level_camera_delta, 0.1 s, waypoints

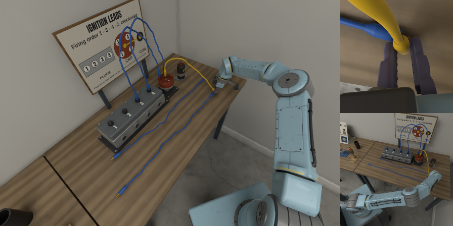R 234 679 683, -21 98 5, 23 0 97, 14. Base. Camera 711, -5 79 61, 100 6 0

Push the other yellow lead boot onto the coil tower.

R490464506500500500486 B500500500
